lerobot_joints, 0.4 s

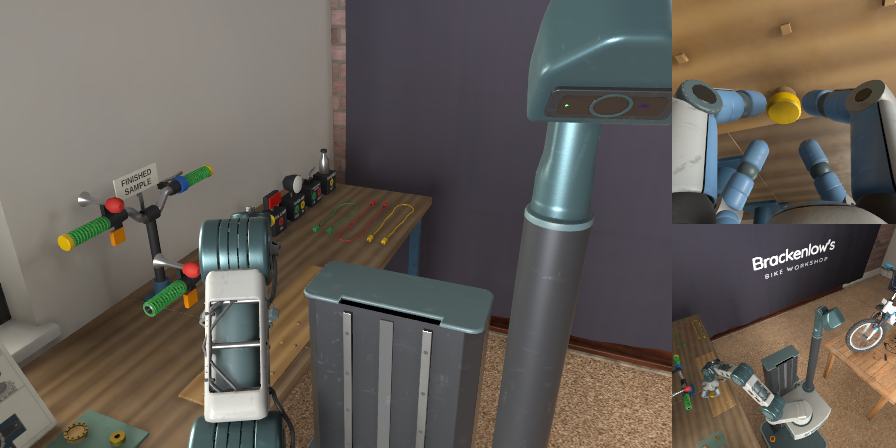R joints 115 37 35 85 -16 50 -78, -411 -433 860, -6 -23 -97, 49 -86 17, 50, tips 0 -35 157, 35 0 157, 0 34 157, -35 0 157. Torso joints 515. Base. Camera 384 158 1570, -83 -36 -42, -39 92 -2
{"j1.pos": 115.3, "j2.pos": 37.1, "j3.pos": 34.5, "j4.pos": 84.8, "j5.pos": -15.6, "j6.pos": 50.2, "j7.pos": -78.4, "grip.pos": 31, "thumb_x.pos": 0.0, "thumb_y.pos": -34.6, "thumb_z.pos": 156.9, "index_x.pos": 34.9, "index_y.pos": 0.0, "index_z.pos": 157.3, "middle_x.pos": 0.0, "middle_y.pos": 34.2, "middle_z.pos": 157.4, "ring_x.pos": -34.9, "ring_y.pos": 0.0, "ring_z.pos": 157.1, "t1.pos": 514.8, "forward.pos": 0.0, "left.pos": 0.0, "turn_left.pos": 0.0}

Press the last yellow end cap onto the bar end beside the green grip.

{"j1.pos": 114.6, "j2.pos": 38.1, "j3.pos": 36.6, "j4.pos": 86.9, "j5.pos": -14.7, "j6.pos": 45.7, "j7.pos": -80.1, "grip.pos": 26, "thumb_x.pos": 0.0, "thumb_y.pos": -32.6, "thumb_z.pos": 156.9, "index_x.pos": 31.1, "index_y.pos": 0.0, "index_z.pos": 157.1, "middle_x.pos": 0.0, "middle_y.pos": 30.6, "middle_z.pos": 157.2, "ring_x.pos": -32.2, "ring_y.pos": 0.0, "ring_z.pos": 157.1, "t1.pos": 514.8, "forward.pos": 0.0, "left.pos": 0.0, "turn_left.pos": 0.0}
